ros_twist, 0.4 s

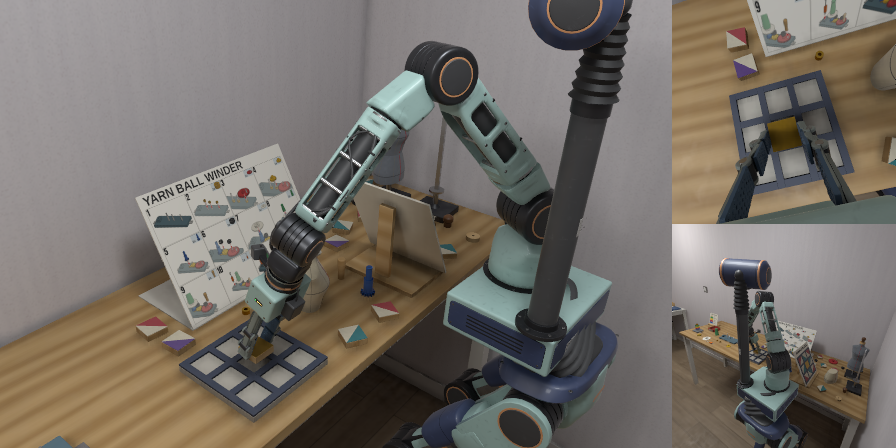R 325 451 74, 37 2 -93, 6 -100 0, 47. Base. Camera -394 1052 832, 58 -66 -48, -74 -67 3

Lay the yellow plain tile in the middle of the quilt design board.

twist: {linear: {x: -0.001, y: 0.000, z: -0.014}, angular: {x: 0.00, y: 0.00, z: 0.00}}
gripper: {position: 0.037}
cmd_vel: {linear: {x: 0.000, y: 0.000}, angular: {z: 0.000}}
